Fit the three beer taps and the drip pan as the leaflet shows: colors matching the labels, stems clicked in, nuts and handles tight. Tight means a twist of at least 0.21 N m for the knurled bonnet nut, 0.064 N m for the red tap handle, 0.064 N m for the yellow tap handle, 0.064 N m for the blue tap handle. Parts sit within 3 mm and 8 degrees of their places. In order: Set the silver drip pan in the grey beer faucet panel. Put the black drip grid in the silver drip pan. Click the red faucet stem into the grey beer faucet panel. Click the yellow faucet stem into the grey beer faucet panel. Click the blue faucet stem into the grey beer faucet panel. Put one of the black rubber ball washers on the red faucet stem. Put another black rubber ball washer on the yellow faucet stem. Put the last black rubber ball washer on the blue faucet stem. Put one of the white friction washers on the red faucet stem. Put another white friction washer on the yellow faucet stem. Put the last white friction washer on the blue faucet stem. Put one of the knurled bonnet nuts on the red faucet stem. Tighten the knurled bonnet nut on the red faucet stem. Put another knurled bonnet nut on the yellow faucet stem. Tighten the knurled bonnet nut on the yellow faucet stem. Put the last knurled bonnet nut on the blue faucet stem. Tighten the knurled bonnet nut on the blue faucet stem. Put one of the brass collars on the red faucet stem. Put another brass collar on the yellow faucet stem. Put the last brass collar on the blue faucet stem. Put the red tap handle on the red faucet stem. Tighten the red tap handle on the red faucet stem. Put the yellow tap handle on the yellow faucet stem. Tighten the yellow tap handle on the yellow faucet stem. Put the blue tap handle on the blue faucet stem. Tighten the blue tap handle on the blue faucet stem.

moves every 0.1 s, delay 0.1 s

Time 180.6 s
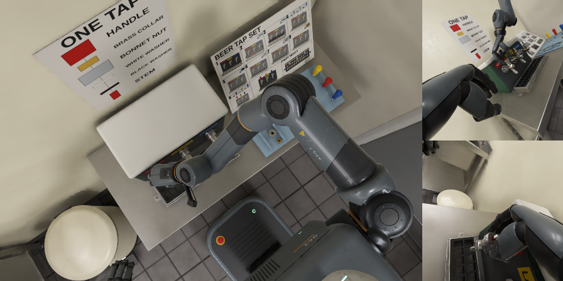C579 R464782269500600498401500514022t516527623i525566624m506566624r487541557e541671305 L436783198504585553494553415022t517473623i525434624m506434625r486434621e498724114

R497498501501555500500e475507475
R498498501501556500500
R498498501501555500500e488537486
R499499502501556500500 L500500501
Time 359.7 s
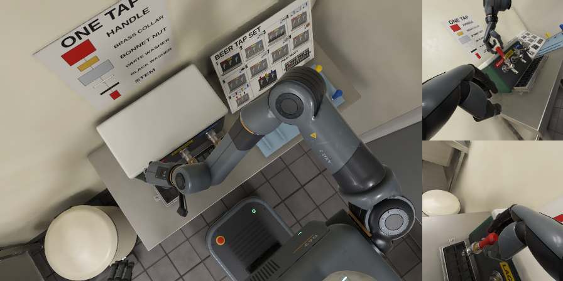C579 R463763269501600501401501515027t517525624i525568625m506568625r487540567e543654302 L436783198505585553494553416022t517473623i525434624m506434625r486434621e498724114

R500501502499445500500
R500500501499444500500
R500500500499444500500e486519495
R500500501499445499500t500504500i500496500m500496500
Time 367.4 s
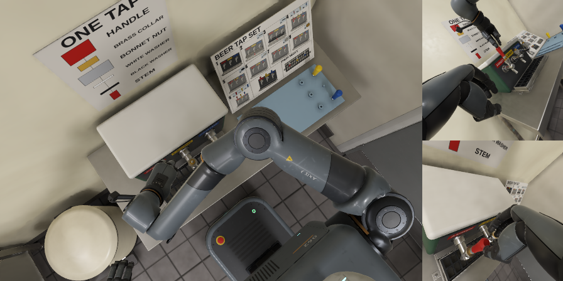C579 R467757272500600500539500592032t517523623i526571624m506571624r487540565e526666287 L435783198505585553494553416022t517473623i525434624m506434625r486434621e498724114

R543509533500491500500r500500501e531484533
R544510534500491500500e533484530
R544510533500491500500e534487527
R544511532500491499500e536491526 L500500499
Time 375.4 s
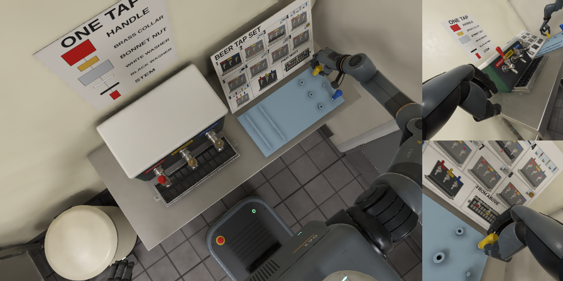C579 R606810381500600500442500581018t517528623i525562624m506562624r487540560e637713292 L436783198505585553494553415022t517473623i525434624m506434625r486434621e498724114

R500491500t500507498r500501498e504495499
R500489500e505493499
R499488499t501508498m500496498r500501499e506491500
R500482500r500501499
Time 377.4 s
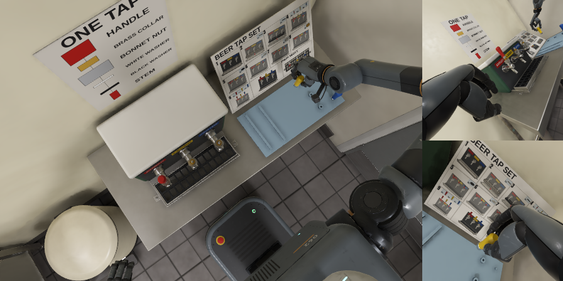C579 R579782359500600500442500581017t517528623i525562625m506562624r486543557e636668302 L436783198504585553494553415022t517473623i525434624m506434625r486434621e498724114

R495495495e492489503
R494495495
R496496494
R495497495
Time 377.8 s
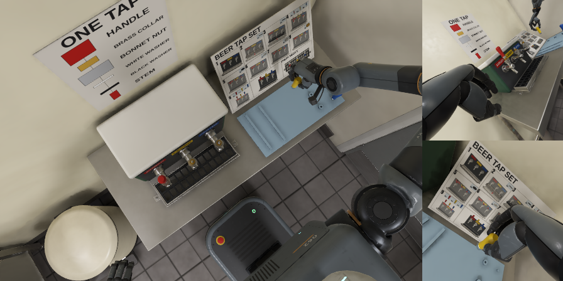C579 R577780357500600500442500581017t517528623i525562625m506562624r486543557e633663304 L435783198505585553494553415022t517473623i525434624m506434625r486434621e498724114

R494497495e502498498
R494496495
R490494490
R479489483
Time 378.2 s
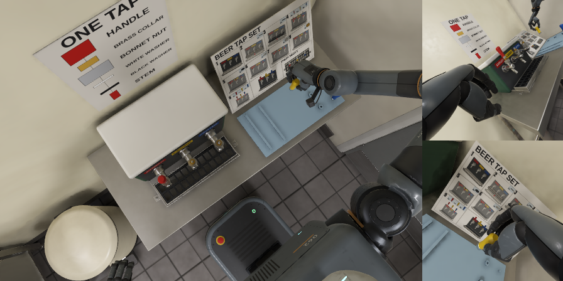C579 R574778355500600500442500581017t517528623i525562625m506562624r486543557e633662303 L436783198505585553494553415022t517473623i525434624m506434625r486434621e498724114

R475487477
R470485473
R464483469501500500500e502501499
R462483466e499504502
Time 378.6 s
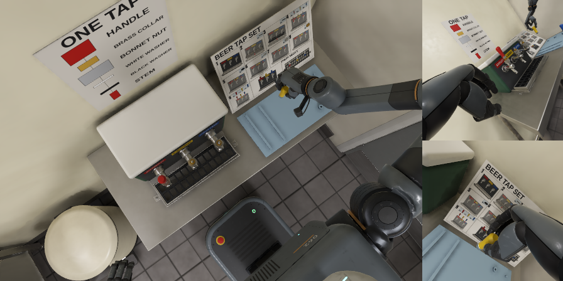C579 R562772345500600500442500581017t517528623i525562625m506562624r486543557e634660302 L436783198504585553494553415022t517473623i525434624m506434625r486434621e498724114

R462484465e493504507
R460484466e489507511
R459485465e485509514
R460486465e477508517
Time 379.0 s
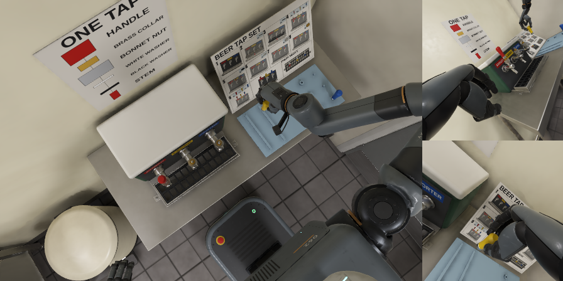C579 R544765330500600500442500581017t517528623i525562625m506562624r486543557e632663304 L436783198504585553494553415022t517473623i525434624m506434625r486434621e498724114

R459487465e469504521
R458488465
R459489465
R459490465e452505518
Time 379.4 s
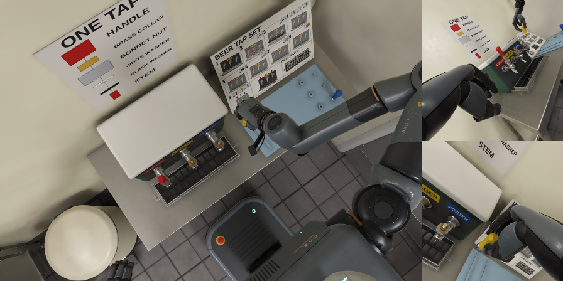C579 R526760315500600500442500581017t517528623i525562625m506562624r486543557e619665313 L436783198504585553494553415022t517473623i525434624m506434625r486434621e498724114

R459491465e446504515
R458491464e443505511
R458491464e444505507
R460492465e445503502
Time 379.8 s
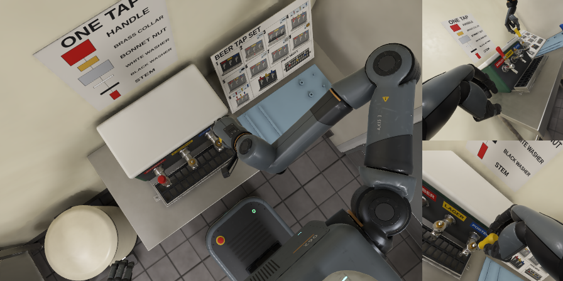C579 R508756300501600500442500581017t517528623i525562625m506562624r486543557e596668320 L436783198504585553494553415022t517473623i525434624m506434625r486434621e498724114

R461492467e448503498
R466497474e456506495
R472504482e465507494
R479509491e475509494
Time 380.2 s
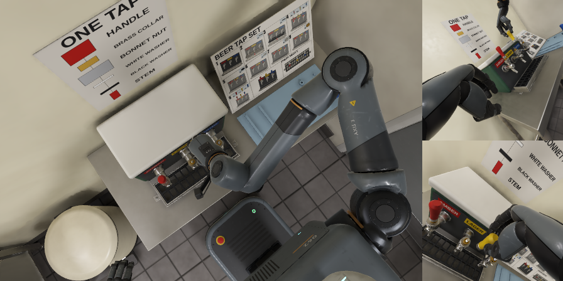C579 R492754287501600500442500581017t517528623i525562625m506562624r486543557e574670320 L435783198505585553494553415022t517473623i525434624m506434625r486434621e498724114

R484511496499500501500e484509496
R491508499
R497503500
hold
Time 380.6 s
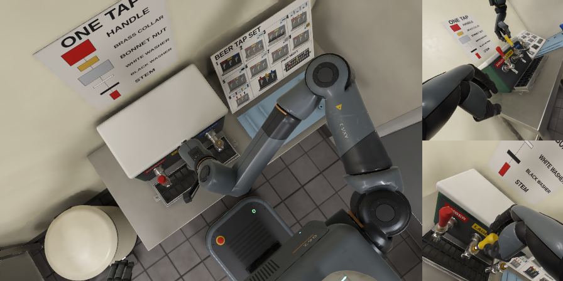C579 R486758285500600500442501581017t517528623i525562625m506562624r486543557e566673318 L435783198505585553494553415022t517473623i525434624m506434625r486434621e498724114

hold
R500502500t500510498m500496499
R499505500
R499507500
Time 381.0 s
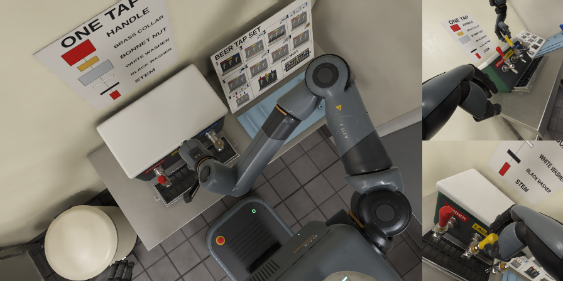C579 R486759285500600500442500581017t517528623i525562625m506562625r486543557e566674318 L436783198505585553494553415022t517473623i525434624m506434625r486434621e498724114

R500506500
R501504500
hold
hold
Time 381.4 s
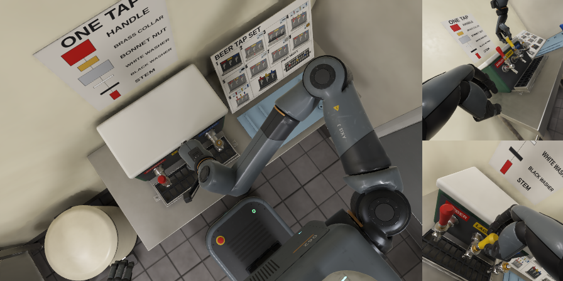C579 R486761285500600500442500581017t516528623i525562625m506563625r486543557e565675318 L435783198505585553494553415022t517473623i525434624m506434625r486434621e498724114

hold
R500501500t501511497i500494498m500494497
R500502500501501500500
R500503500501506500500t502513497i499493498m500493497
R500502500500514500500
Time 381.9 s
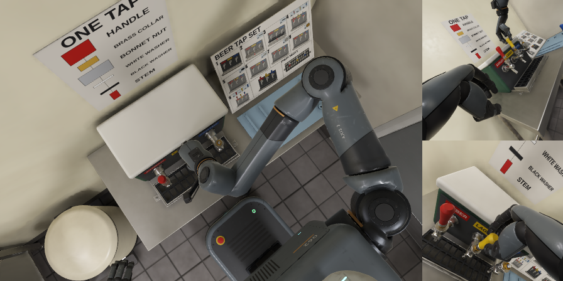C579 R486762285500600500443500582017t516529623i525562624m506562624r486543557e565676318 L435783198505585553494553415022t517473623i525434624m506434625r486434621e498724114

R500502500499528500500m500493498e480511492
R500502501499542500500
R500502501500548500500e471523484
R500502500500547499500t501509498i500495499m500495499
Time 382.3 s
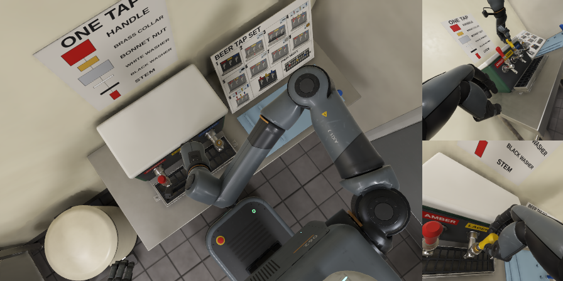C579 R486762286499600499488501599017t517528623i525562624m506562625r486543557e557681315 L436783198504585553494553415022t517473623i525434624m506434625r486434621e498724114

R501502500500540499500t500503499i500498499m500498499e479518485
R501501500500531500500t500499500i500501500m500501500e484507489
R501500500500517500500t500499500i500502500e488496493
Rt500499500i500502500m500502500
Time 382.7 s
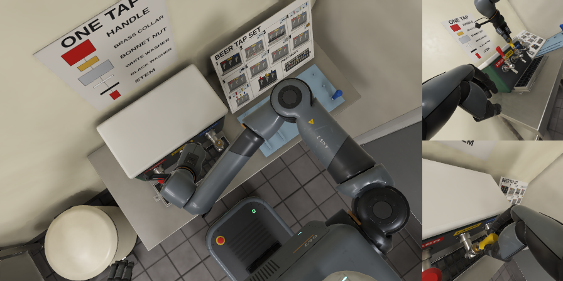C579 R486762286500600500540500592019t516527623i525563625m506563625r486543557e548687309 L435783198505585553494553415022t517473623i525434624m506434625r486434621e498724114

Rt500498500i500503500m500503500
R500500500500500500500t500496500i500503500m500504500
Rt500497500
Rt501500500i500503500m500503500r500499504
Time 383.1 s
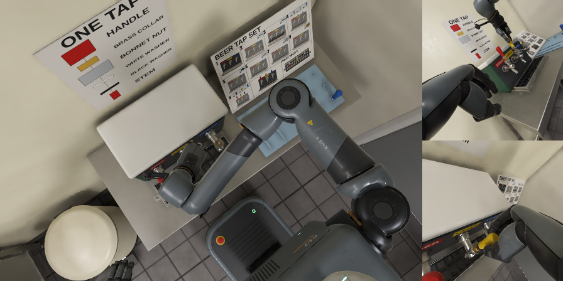C579 R486762286500600500541500591026t516524623i525566625m506567625r486543557e547686309 L436783198505585553494553415022t517473623i525434624m506434625r486434621e498724114

R500500500500498500500t501502500i500502500m500501500r500499505
R500500500500489500500r500499505e503492503
R501501500500476500500r500499505
R501500500500461500500r500499505
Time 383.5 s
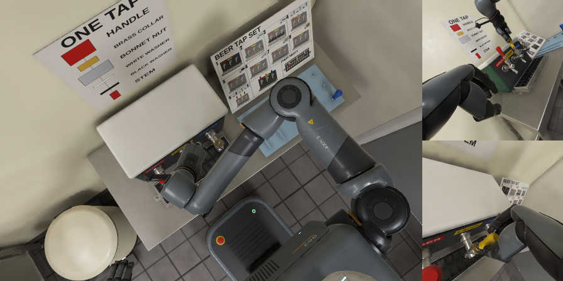C579 R486762286500600500530500595026t517525623i525568625m506568625r487541562e548685309 L435783198505585553494553415022t517473623i525434624m506434625r486434621e498724114

R501500500500450500500e523477516
R501500501500446500500
R501500500500445500500r500500501e537476517
R500499500500444501500
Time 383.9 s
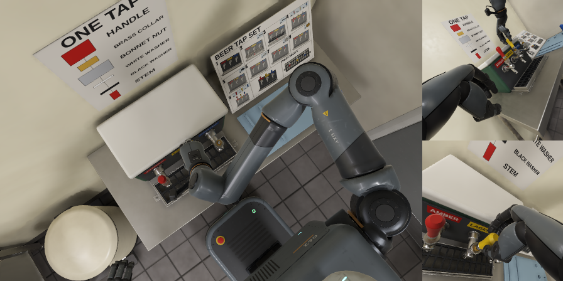C579 R486763286501600500458500591026t517525623i525568625m506568625r487541566e557676315 L436783198505585553494553416022t517473623i525434624m506434625r486434621e498724114

R500499500500444500500e539479511
R501500500500444500500
R500500500499444500500e526481503
R500500501499445500500
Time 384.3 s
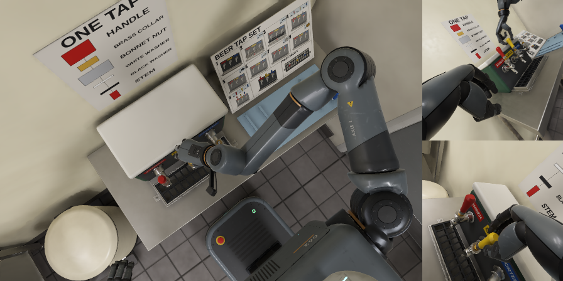C579 R486763285501600501404501529026t517525623i525568625m506568625r487540567e573667319 L436783198505585553494553415022t517473623i525434624m506434625r486434621e498724114

R500499500499445500500
R499499500499444500500
R498499501499444500500e460471480
R498499501500445500500
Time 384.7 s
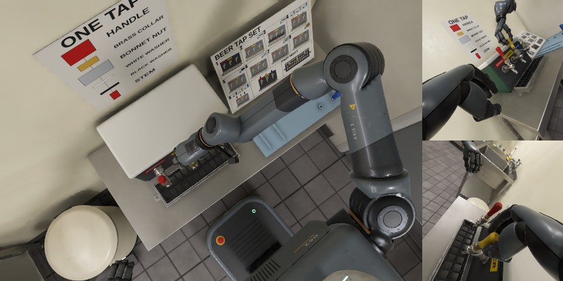C579 R486762285499600501414500448026t517525623i525568625m506568625r487540567e570655316 L436783198504585553494553415022t517473623i525434624m506434625r486434621e498724114

R500500501500445499500i500497500m500497500e464506487
R500499501499444499500i500495500m500495500e472523494
R501500501500446498500m500495500e476534497
R500500501500457498500m500498500e480530496
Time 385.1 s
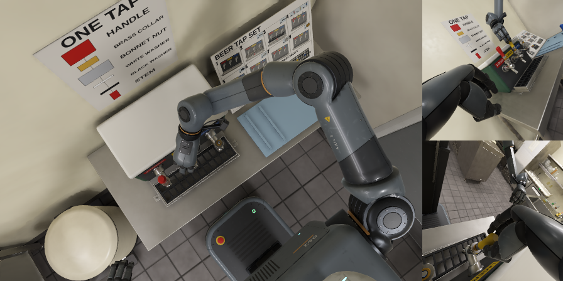C579 R486762285499600500481500402023t517525623i525565625m506565625r487540567e555656311 L435783198504585553494553415022t517473623i525434624m506434625r486434621e498724114

R499500501500471499500t500505499m500498499
R499500500500495499500t500510498i500497499m500497498r500500497e498507500
R500500500500518500500t501513497i500494498m500495498
R501500500500537500500r500500497
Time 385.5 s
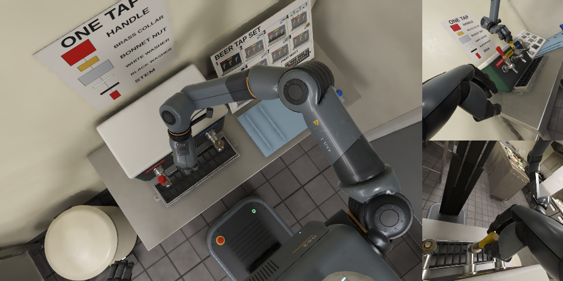C579 R486763285500600500507500400018t517529623i525564625m506562624r487541565e550665310 L435783198505585553494553415022t517473623i525434624m506434625r486434621e498724114

R501500500500550500500i500494498m500496498r500500497
R500499500500555501500m500496499r500500497
R500499499500556501500r500500497
R499499499500556501500r500500497
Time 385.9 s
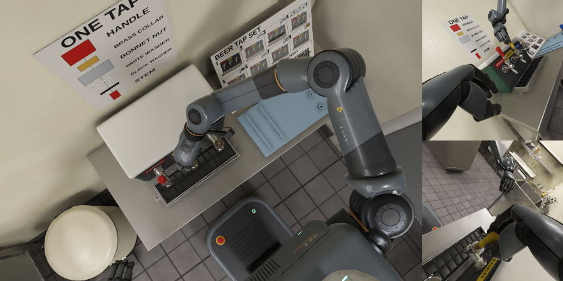C579 R486763286500600500439501421017t516529623i525563624m506562624r487541561e564660316 L436783199505585553494553415022t517473623i525434624m506434625r486434621e498724114

R499499500499556501500
R499499500499556501500t502511497r500501497e505488498
R499499500500556501500
R499499500501556501500e490505499
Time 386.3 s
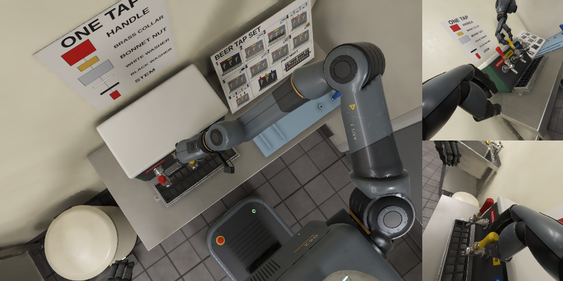C579 R486763286500600499400500493016t517529623i525563624m506561624r487541558e570655316 L436783199505585553494553415022t517473623i525434624m506434625r486434621e498724114

R499499500501556500500r500501499
R499499500501556500500
R499499500501556500500e463512488
R499499500501556500500e460512484
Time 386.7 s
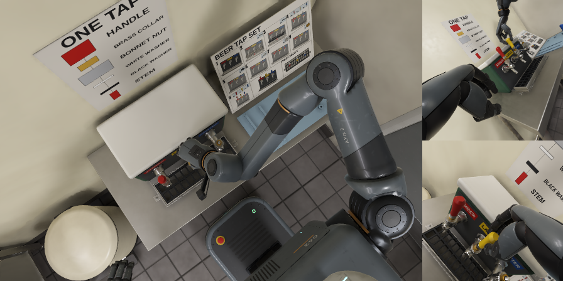C579 R486763286500600499428500570016t517529623i525563624m506561624r486542557e562658315 L436783198504585553494553415022t517473623i525434624m506434625r486434621e498724114

R499499500501556500500
R499499500501555500500e468520484
R499499500500554500500t502509498i500496499m500497499
R499499500500544500500t501503500i500499500m500499500e481516488
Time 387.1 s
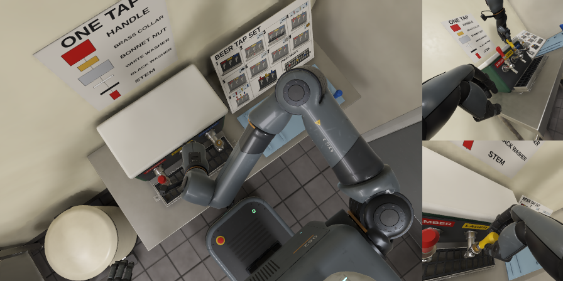C579 R486763286499600500503500600016t517529623i525563624m506561624r486542556e547666309 L436783198504585553494553415022t517473623i525434624m506434625r486434621e498724114

R500499500500530499500t500499500i500501500m500501500 L500500501
R500499500501506499500t500499500i500501500m500501500
R499499500501482500500t500498500i500502500m500502500
R499499500500462500500i500502500m500502500e514484509
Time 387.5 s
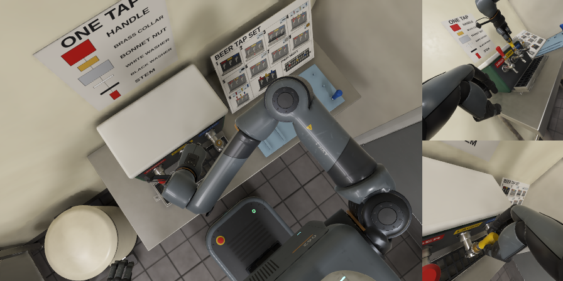C579 R486763286500600500530500595020t516527623i525564624m506562624r486542556e542670305 L435783198505585553494553415022t517473623i525434624m506434625r486434621e498724114

R500500500500450500500
R501500500500445500500e528478514
R501500500500445500500
R500500500500444500500e536483515
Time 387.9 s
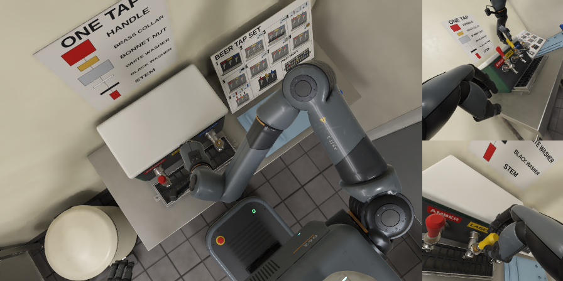C579 R486763286500600500458500591023t516526623i525566624m506564624r486542556e551663310 L436783199505585553494553416022t517473623i525434624m506434625r486434621e498724114

R500500500500444500500
R501500500499444500500e536490511
R501500500499444500500
R501500501500444500500
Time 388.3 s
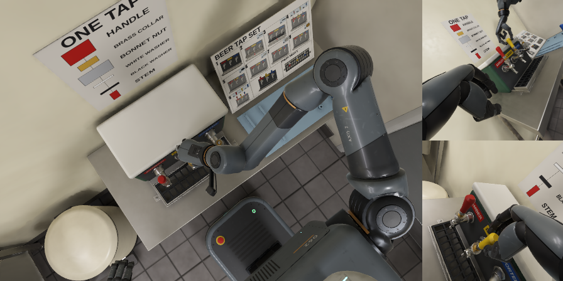C579 R486763285500600501405500530023t516525623i525566624m506564624r486542556e566657315 L436783199505585553494553416022t517473623i525434624m506434625r486434621e498724114

R501501501500444500500m500502500r500499502 L500500499
R500500501499444499500t500501500i500501500m500503500r500499505
R500500501499445499500m500503500r500498506
R499500501499445499500i500501500m500502500r500499506e478510496
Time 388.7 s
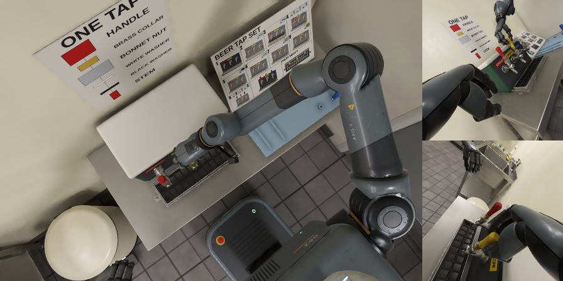C579 R486763285500600501414501449024t516526623i525567624m506566624r487541560e570655316 L436783198504585553494553415022t517473623i525434624m506434625r486434621e498724114

R499500501499444499500t500502500i500498500m500497500r500499506
R500500501500444499500t500505500i500496500m500495500
R499499500500447499500e465518487
R499499499500457499500t500504500i500496500m500496500
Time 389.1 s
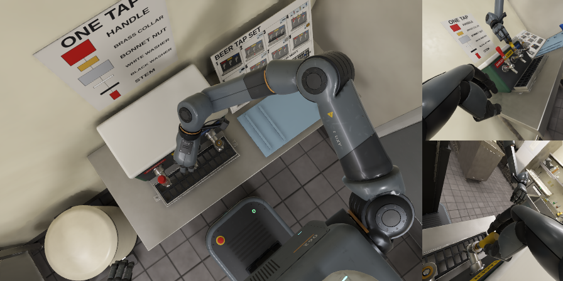C579 R486763286499600501480501402019t517529623i525565625m506564625r487540567e558660313 L436783198504585553494553415022t517473623i525434624m506434625r486434621e498724114

R499499499500470499500t500503499i500499499m500499499
R499500499499494499500t501508498i500497499m500497498r500500497
R500500500499518500500t501513496i500495498m500495497
R500499500500538500500r500500497
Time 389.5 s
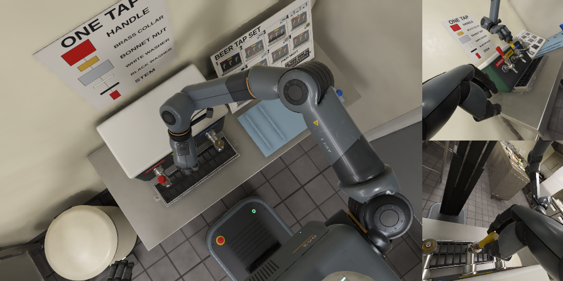C579 R486763286500600500508500400017t517529623i525564624m506562624r487540565e550665310 L435783198505585553494553415022t517473623i525434624m506434625r486434621e498724114

R500499499500550500500m500495499r500500497
R500499499500554501500i500495499r500500497
R499499499500555501500r500500497
R499499499500556501500r500500497
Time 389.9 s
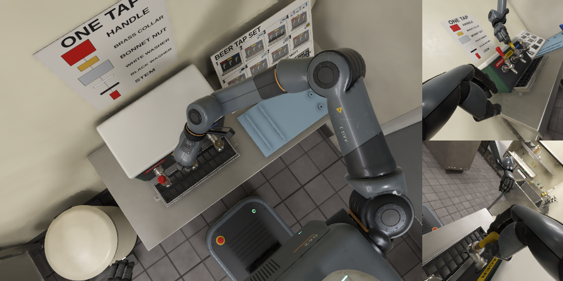C579 R486763286501600500439501421016t516530623i525564624m506562624r487540561e564660315 L436783198505585553494553415022t517473623i525434624m506434625r486434621e498724114

R499499500500556501500
R499499500500555501500r500501497e506490499
R498499500500555501500
R498499500500556501500
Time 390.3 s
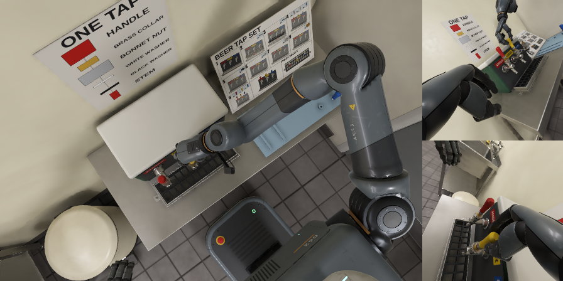C579 R486763285500600499400500493016t516530623i525563624m506562624r487541558e570655316 L436783198505585553494553415022t517473623i525434624m506434625r486434621e498724114

R499499500501556500500r500501499e477506495
R499499501501555500500e467506490
R498499501501555500500 L499500500
R499499501501556500500e462513485
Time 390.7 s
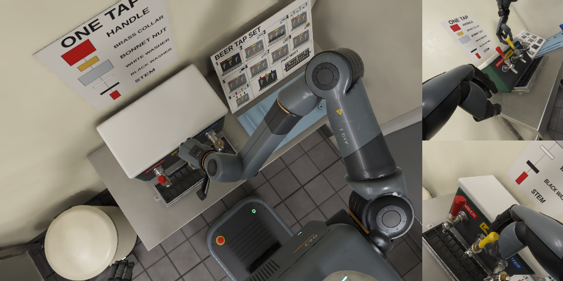C579 R486763285500600499428501569016t516529623i525563624m506562624r487542557e562658314 L436783198504585553494553415022t517473623i525434624m506434625r486434621e498724114

R500499501501556500500
R500499501501556500500e468518484
R500499501500554499500t501510498i500496499m500497499r500501500 L501500501
R500499501500544499500t500503500i500499500m500499500 L501500501
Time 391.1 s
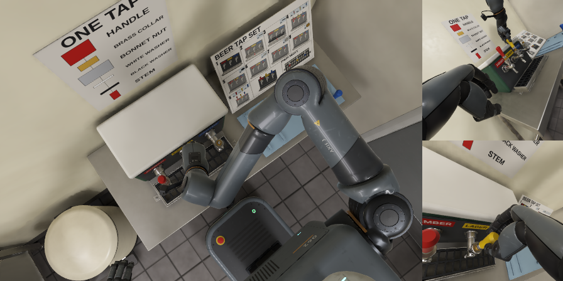C579 R486763286499600500503500600016t516529623i525563624m506562624r487542557e547665308 L435783198504585553494553415022t517473623i525434624m506434625r486434621e498724114

R500499501500532499500t500499500i500501500m500501500r500499500e488511492
R501499500500517500500i500502500m500501500r500499500 L501499501
Rt500499500i500502500m500502500
R500500500t500499500i500503500m500503500
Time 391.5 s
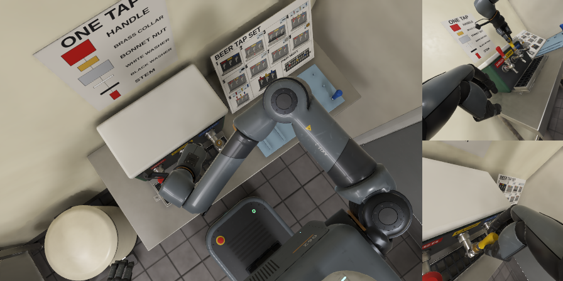C579 R486763286500600500542500591020t516527624i525565624m506563625r487542557e541670305 L435783199505585553494553415022t517473623i525434624m506434625r486434621e498724114

R499500500 L500500499
Rt501499499
R499500499500496500500
R500500500500485500500m500502500r500500502
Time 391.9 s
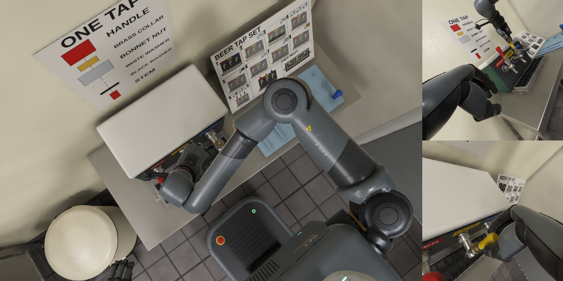C579 R486763286500600500541500591024t516526623i525567624m506566625r487542557e541670305 L435783198505585553494553415022t517473623i525434624m506434625r486434621e498724114

R500500500500471500500r500499505
R500500500500458500500t500500501i500501500m500502500r500499505e515483509
R501500500500449500500r500499506
R501499500500445500500r500500505e530478515
